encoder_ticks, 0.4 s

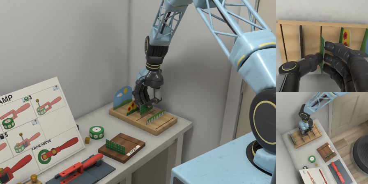R joints 14 57 -5 83 13 35 -41, 831 -220 85, 12 2 -99, 96 24 12, 0, tips 0 -9 173, 30 11 177, 0 11 177, -30 11 176. Torso joints 611. Camera -268 657 812, 72 -54 -43, -59 -81 3
2207,2699,1993,2990,2194,2441,1585,0,0,-9,173,30,11,177,0,11,177,-30,11,176,611

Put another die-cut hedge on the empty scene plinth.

2206,2695,1992,2990,2193,2447,1586,0,0,5,166,30,4,174,0,2,173,-30,3,174,610
